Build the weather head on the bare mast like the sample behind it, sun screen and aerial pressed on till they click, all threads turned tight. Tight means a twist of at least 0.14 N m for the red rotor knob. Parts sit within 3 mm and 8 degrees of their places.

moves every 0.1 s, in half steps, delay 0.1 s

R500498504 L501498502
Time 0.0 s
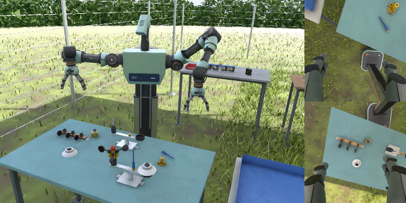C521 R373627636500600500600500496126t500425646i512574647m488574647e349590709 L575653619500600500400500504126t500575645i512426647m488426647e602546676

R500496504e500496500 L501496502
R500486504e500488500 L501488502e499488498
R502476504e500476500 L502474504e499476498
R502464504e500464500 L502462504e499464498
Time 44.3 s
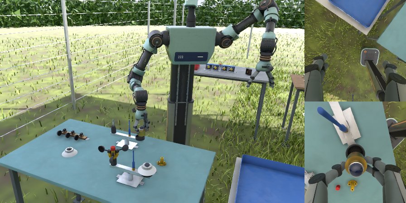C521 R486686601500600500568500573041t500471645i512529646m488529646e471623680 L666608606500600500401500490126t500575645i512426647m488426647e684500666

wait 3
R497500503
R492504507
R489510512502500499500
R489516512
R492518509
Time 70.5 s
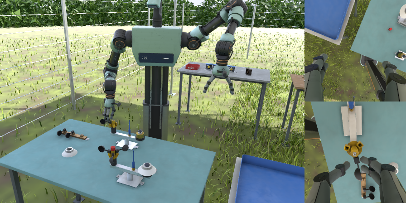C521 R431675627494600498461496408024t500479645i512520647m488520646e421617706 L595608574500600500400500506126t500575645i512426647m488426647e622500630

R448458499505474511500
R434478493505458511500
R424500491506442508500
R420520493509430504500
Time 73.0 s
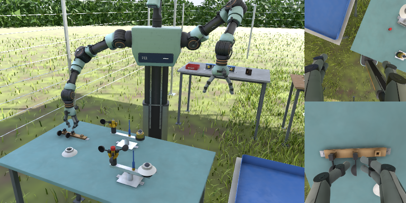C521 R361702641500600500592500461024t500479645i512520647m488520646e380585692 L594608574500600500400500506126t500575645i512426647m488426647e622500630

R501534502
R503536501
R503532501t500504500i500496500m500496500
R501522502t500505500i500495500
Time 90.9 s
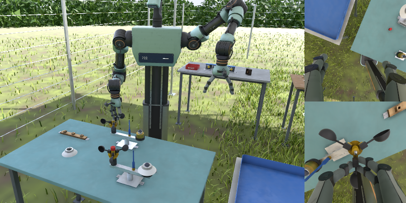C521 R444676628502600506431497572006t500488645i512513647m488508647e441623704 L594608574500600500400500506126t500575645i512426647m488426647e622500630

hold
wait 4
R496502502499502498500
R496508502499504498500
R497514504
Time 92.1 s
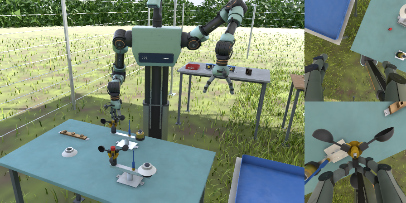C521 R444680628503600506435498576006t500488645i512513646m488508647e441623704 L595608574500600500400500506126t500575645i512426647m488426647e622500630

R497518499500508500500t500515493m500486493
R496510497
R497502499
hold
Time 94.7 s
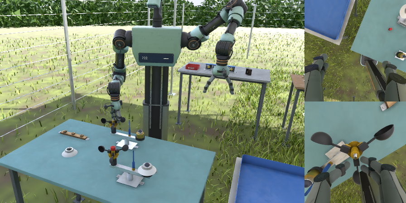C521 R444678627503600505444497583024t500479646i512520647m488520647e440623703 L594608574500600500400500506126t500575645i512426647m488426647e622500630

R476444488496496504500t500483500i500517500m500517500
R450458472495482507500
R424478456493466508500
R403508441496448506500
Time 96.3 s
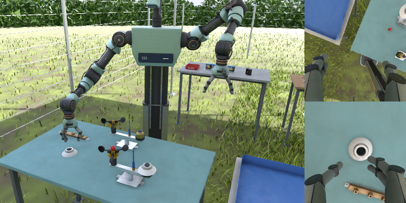C521 R374700589501600500400501497058t500462646i512537647m488537647e401615659 L594608574500600500400500506126t500575645i512426647m488426647e622500631

R487514491
R496506497
hold
hold
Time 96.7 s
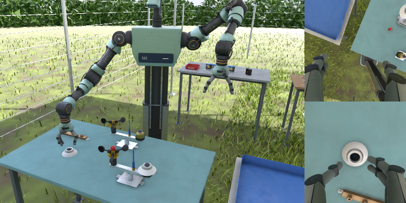C521 R372703587500600500400500497058t500462646i512537647m488537647e402615655 L594608574500600500400500506126t500575645i512426647m488426647e622500631

hold
hold
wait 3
R501504502
R501512502
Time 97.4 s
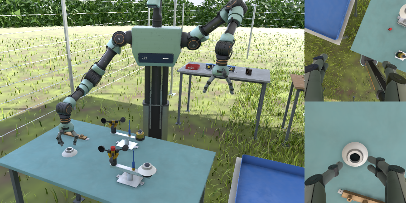C521 R372703587500600500400500497058t500462646i512537647m488537647e402615655 L594608574500600500400500506126t500575645i512426647m488426647e622500631

R501524502
R501532502498498501500
R503534501
R503528501t500504500i500496500m500496500
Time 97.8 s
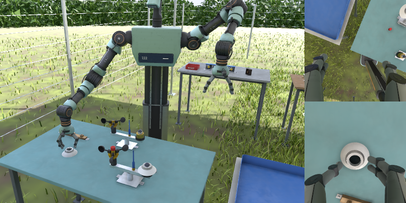C521 R373709587500600500400500496058t500462646i512537647m488537647e405616652 L594608574500600500400500506126t500575645i512426647m488426647e622500631

R501520502t500505500i500495500m500495500
R501512502t500505500i500495500m500495500
R501506502t500505500i500495500m500495500
Rt500505500i500495500m500495500
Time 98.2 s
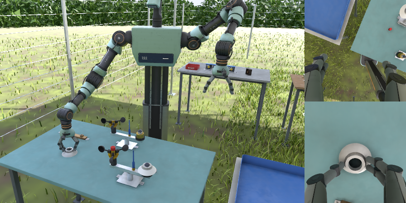C521 R373713587500600500400500496048t500467646i512532647m488532647e406617649 L594608574500600500400500506126t500575645i512426647m488426647e622500631

Rt500506500i500495500m500495500
Rt500501500i500499500m500499500
R499498503t500506498i500496499m500496499
hold
hold
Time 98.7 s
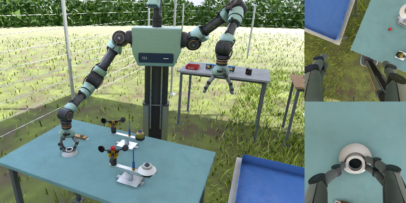C521 R373713587500600500400500496043t500470645i512530647m488530647e406617649 L594608574500600500400500506126t500575645i512426647m488426647e622500631

hold
R501494502t500507499i500495499m500495499
R502488504t500506499i500496499
R504478507500496500500
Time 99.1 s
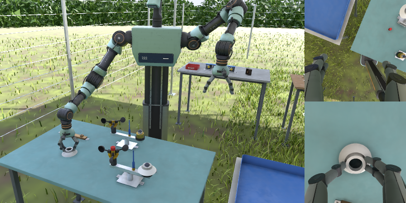C521 R373712587500600500400500496041t500471645i512529646m488529646e406617650 L594608574500600500400500506126t500575645i512426647m488426647e622500631

R507474514500490500500t500506499i500495499m500494499
R520474535502472499500
R532480555503456501500t500508498i500494499m500493499
R542480570501446502500
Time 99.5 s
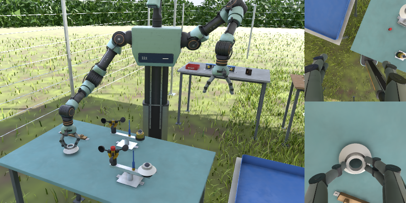C521 R376707593499600501402499478041t500471645i512529646m488529647e403617661 L594608574500600500400500506126t500575645i512426647m488426647e622500631

R544476574500442500500t500510498i500492499m500492499
R538474566502450499500t500511497m500491498
R532476555502458499500t500512497i500491498m500490498
R523482537502472499500t500513497m500489498
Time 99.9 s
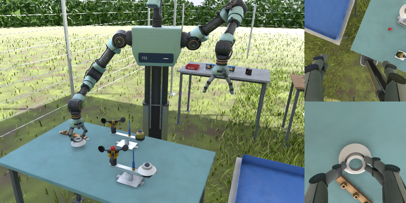C521 R385702608498600501418499442039t500472645i512528646m488529647e399613678 L594608575500600500400500506126t500575645i512426647m488426647e622500631

R514488522502482499500t500514496i500490497m500488497
R506492512
Rt500515495i500489497m500486496
R501498502
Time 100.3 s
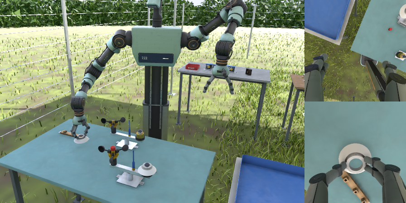C521 R386701610499600501422500438039t500472645i512528646m488529647e398612682 L594608574500600500400500506126t500575645i512426647m488426647e622500630

Rt500517495i500488497m500485496
B500500501
Rt500518494i500486496m500484495 B501505509
B503514525
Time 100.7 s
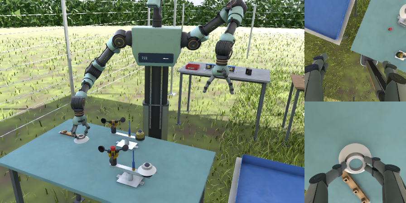C521 R387701609499600501422500437039t500472645i512528646m488529647e398612680 L595608575500600500400500505126t500575645i512426647m488426647e623500631

Rt500520493i500485496m500482495 B505525542
B506533557
Rt500521493i500484496m500481495 B507538565
B507539567
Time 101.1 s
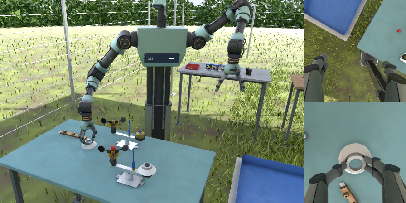C521 R417701585498600501434500425038t500473645i512527646m488528647e412612661 L628608588500600500401500487126t500575645i512426647m488426647e642501646

B507538564
B506533557
B504524544
B502514528
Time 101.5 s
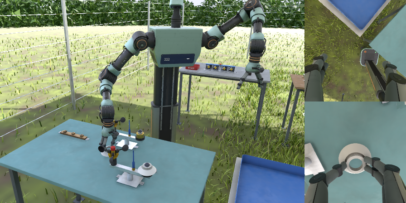C521 R444700571498600501445500416038t500473645i512527646m488528647e431612643 L652608603499600500404499474126t500575645i512426647m488426647e660500666

hold
hold
hold
hold
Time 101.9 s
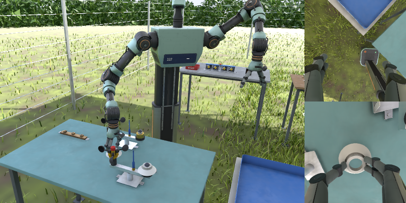C521 R445701569498600501447500415038t500473645i512527646m488528647e433612641 L653608605500600500404500472126t500575645i512426647m488426647e661500668

hold
hold
hold
hold
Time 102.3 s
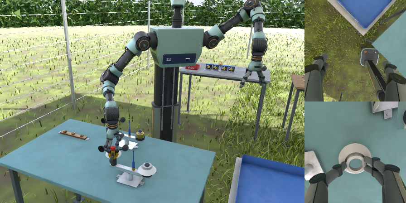C521 R446701569498600501447500415038t500473645i512527646m488528647e433612641 L654608606500600500404500472126t500575645i512426647m488426647e661500668

hold
hold
R503496506
R507488511500496500500
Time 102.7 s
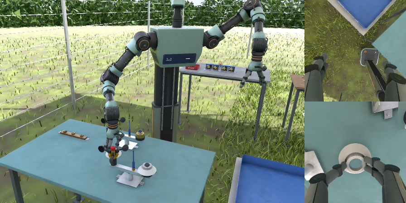C521 R446701570498600501447500415038t500473645i512527646m488528647e433612641 L653608605500600500404500472126t500575645i512426647m488426647e661500668

R518474518498488500500
R527460523498476500500
R544440531498450498500
R557424539498424496500
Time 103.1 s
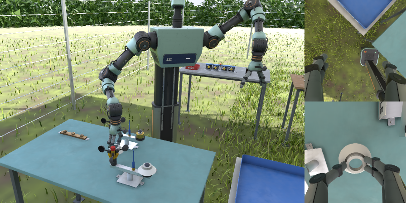C521 R452693574498600499464499407038t500473645i512527646m488528647e428607645 L654608606500600500404500472126t500575645i512426647m488426647e661500668

R564424546499408496500
R567430550500400498500
R563440551500400498500
R559450551501402496500
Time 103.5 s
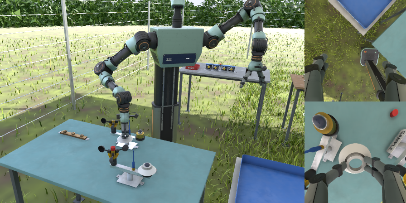C521 R467677585501600498540498409038t500473645i512527646m488528647e421599648 L654608606500600500404500472126t500575645i512426647m488426647e661500668

R555458552501400496500
R551466552499400496500
R548478548498402496500
R541490541496410499500
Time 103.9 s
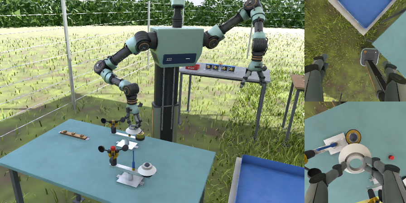C521 R476672593504600499586496449038t500473645i512527646m488528647e422600653 L654608606500600500404500472126t500575645i512426647m488426647e661500668

R535500534496430499500
R526508527498454498500
R516512518500478500500
R509510511500490500500
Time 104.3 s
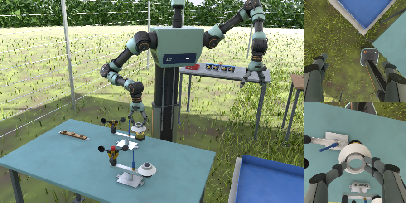C521 R483673599505600499599495484038t500473645i512527646m488528647e431608663 L654608606500600500404500472126t500575645i512426647m488426647e661500668

hold
hold
hold
hold
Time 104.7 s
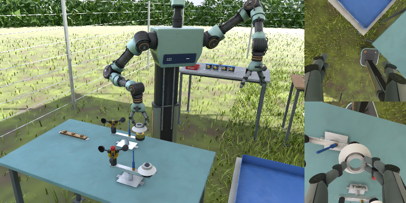C521 R483674599505600499599495485038t500473645i512527646m488528647e433609664 L654608606500600500404500472126t500575645i512426647m488426647e661500668

R500498502
hold
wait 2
R501502506
R502506512
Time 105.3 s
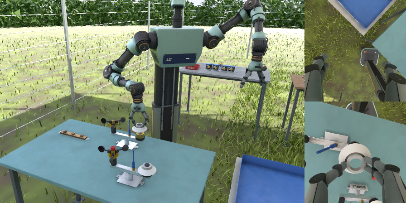C521 R483674600505600499599495485038t500473645i512527646m488528647e433609664 L654608606500600500404500472126t500575645i512426647m488426647e661500668

R503512520
R503516522498500500500
R503518520
R500518514
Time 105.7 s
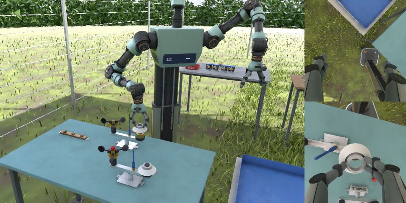C521 R484676603505600499599495485038t500473645i512527646m488528647e437610670 L654608606500600500404500472126t500575645i512426647m488426647e661500668

R501522506
R498526502
R498530502
R498530500
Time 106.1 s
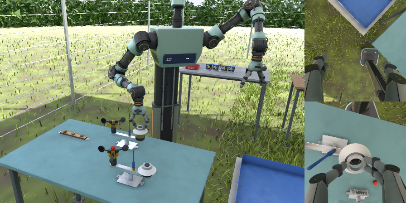C521 R484682604505600499599495485038t500473645i512527646m488528647e441612673 L654608606500600500404500472126t500575645i512426647m488426647e661500668

R500528500
R500524502
R498518502
R498510502
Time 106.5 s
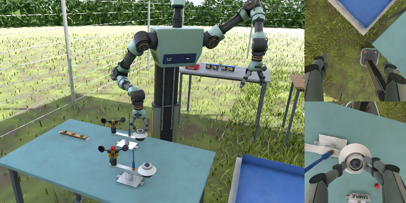C521 R484688604505600499599495485038t500473645i512527646m488528647e445615674 L654608606500600500404500472126t500575645i512426647m488426647e661500667

R498506502
hold
hold
R498512502t500529488i500478493m500476491
R498518502t500530487i500477492m500474491
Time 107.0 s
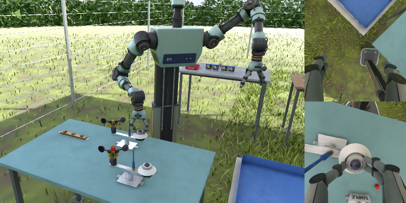C521 R484688604505600498599495485038t500472645i512527646m488528646e445615674 L654608606500600500404500472126t500575645i512426647m488426647e661500667

R498526502t500531487i500476492m500475492
R498530502
hold
hold
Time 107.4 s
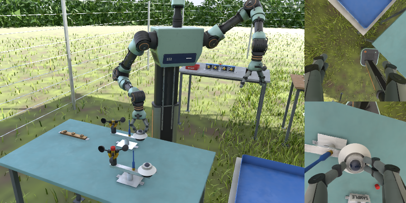C521 R484688604505600497599495485038t500471645i512526645m488527646e446615674 L654608607500600500404500472126t500575645i512426647m488426647e661500667

hold
R496518502
R496506502
R496496502
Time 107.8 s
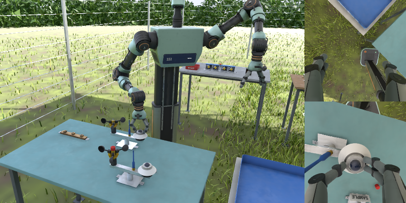C521 R484688604505600498599495485038t500472645i512526645m488527646e446615674 L654608606500600500404500472126t500575645i512426647m488426647e661500668

R498486502
R498484502
hold
hold
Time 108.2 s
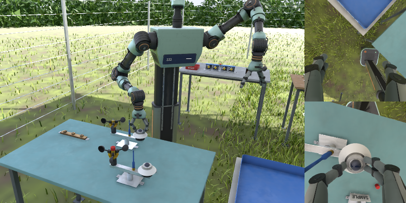C521 R484686604505600499599495485037t500473645i512527646m488528646e444614674 L654608605500600500404500472126t500575645i512426647m488426647e661500668

hold
R500498502
hold
R498502502
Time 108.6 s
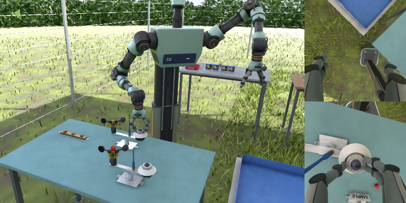C521 R484686604505600499599495485037t500473645i512527646m488528646e444614674 L654608606500600500404500472126t500575645i512426647m488426647e661500668

R498506502
R498508502
R500506500
hold
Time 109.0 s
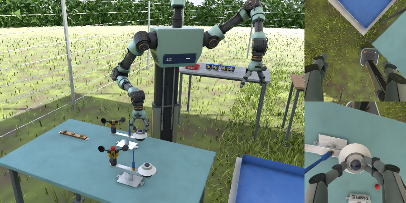C521 R484688604505600499599495485037t500473645i512527646m488528646e445615674 L654608606500600500404500472126t500575645i512426647m488426647e661500668

hold
R498498502
hold
Rt500524491i500482494m500481494
Rt500508498i500494499m500493499
Rt500499500i500501500m500501500
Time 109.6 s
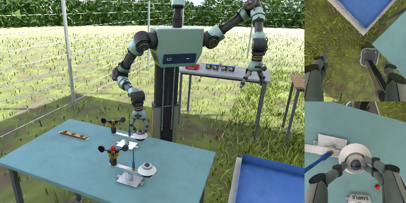C521 R484688604505600499599495485038t500472645i512527646m488528646e445615674 L654608606500600500404500472126t500575645i512426647m488426647e661500668

Rt500498500i500502500m500502500
Rt500497500i500503500m500503500
Rt500496500i500504500m500504500
Rt500493500i500506500m500506500
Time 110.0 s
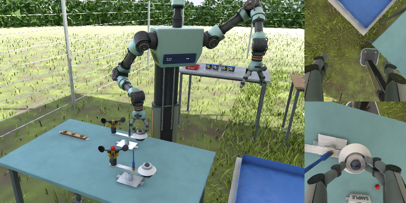C521 R484688604505600499599495485047t500468645i512531646m488532647e445615674 L654608606500600500404500472126t500575645i512426647m488426647e661500668

R498498502
Rm500503500
R500498502t500499501
R500492502
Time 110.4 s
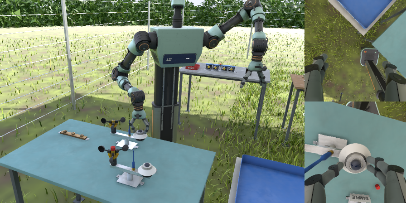C521 R484688604505600499599495485055t500463645i512535646m488536647e445615674 L654608606500600500404500472126t500575645i512426647m488426647e661500668

R500486502
R498474502i500501500
R498468498t500504500i500496500m500496500
R501470476499500504500t500505500m500495500
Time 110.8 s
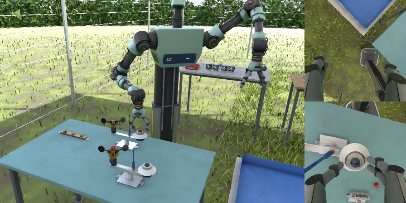C521 R484682603505600499599495485052t500465646i512534646m488534647e442613673 L654608606500600500404500472126t500575645i512426647m488426647e661500668

R506482449499500508500t500505500i500496501m500495500
R515504424499500508500t500505500i500496500m500495500
R525522408501502508500t500505500i500495500m500495500
R536532405503504506500t500501500i500499500m500499500
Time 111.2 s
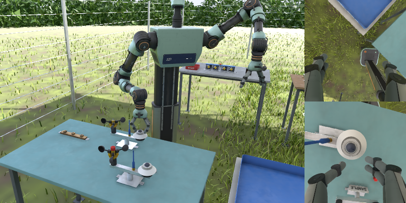C521 R488684586499600499599501484040t500471646i512529646m488528647e454624662 L654608606500600500404500472126t500575645i512426647m488426647e661500668

R543534410502504504500t500509498i500494499m500494499
R542538414502506500500t500502500i500497500m500498500
R541542412502508498500t500507498i500495499m500495499
R537544411500510498500t500498500i500500501m500500501
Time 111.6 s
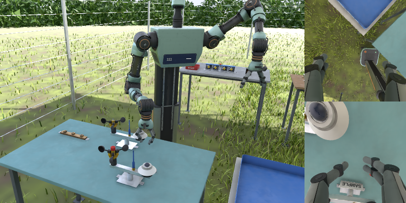C521 R496692570499600501598501480033t500475645i512525646m488525646e472631645 L654608606500600500404500472126t500575645i512426647m488426647e661500668

R535546411498512498500m500501500
R531548413498512498500
R528546420498512498500t500498501
R525536430498508500500
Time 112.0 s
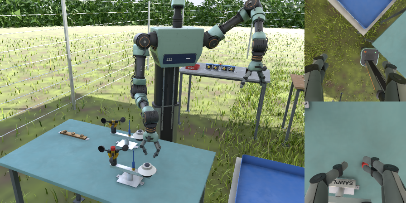C521 R503702552500600501596500472036t500473645i512526647m488526646e483630627 L654608605500600500404500472126t500575645i512426647m488426647e661500668

R524526447498506500500
R518516467
R512508480
hold
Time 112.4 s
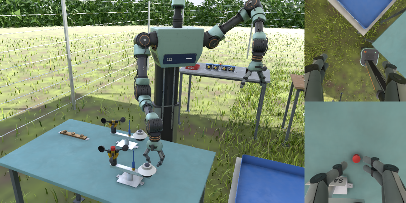C521 R507706543500600500595500470036t500473646i512526647m488526646e488627617 L654608605500600500404500472126t500575645i512426647m488426647e661500668

hold
R498500502
hold
hold
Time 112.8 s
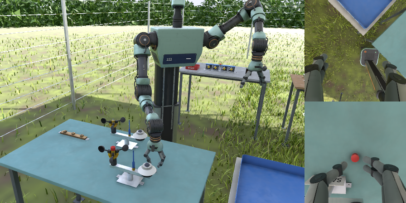C521 R507706542500600500595500470036t500473646i512526647m488526646e488627617 L654608606500600500404500472126t500575645i512426647m488426647e661500668

R498506502
R498514502
R498524502
R498532500
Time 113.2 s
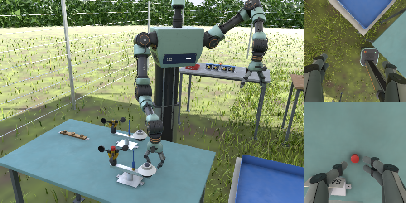C521 R507709543500600500595500470036t500473646i512526647m488526646e489626616 L654608606500600500404500472126t500575645i512426647m488426647e661500668

R498534500
R498530502t500504500i500495500m500496501
R498522502t500505500i500494500
R498512502t500505500i500494500m500495500
